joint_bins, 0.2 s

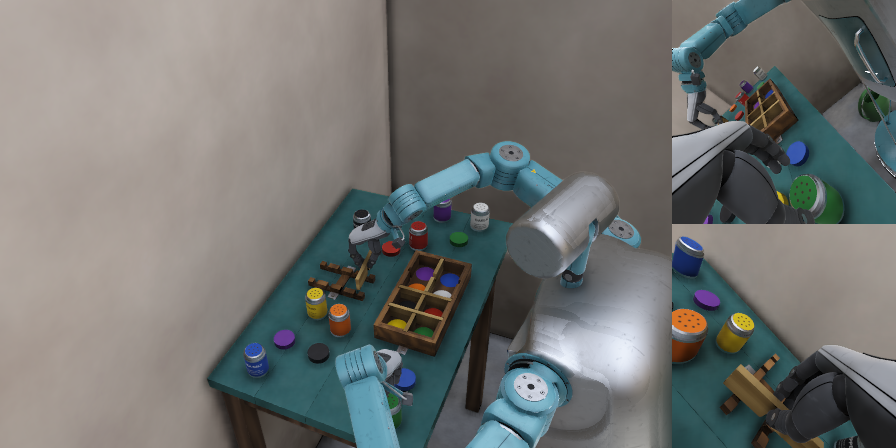R joints 118 22 -97 90 72 -66 58, 625 -40 941, 0 1 -100, 96 27 0, 4, tips 16 37 124, 21 56 125, 4 56 125. L joints 109 88 -79 132 120 -70 -32, 372 266 947, 0 0 -100, -26 97 0, 56, tips 15 -11 124, 21 -83 126, 4 -83 125. Torso joints 177. Base. Camera -55 914 2004, 49 -61 -62, -82 -57 -8

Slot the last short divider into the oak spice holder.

129 143 129 142 140 141 97 0 128 128 128 128 128 128 128 128 128 128 128 128 128 128 128 128 151 128 128 128 128 128 128 128 128 128 128 128 128 128
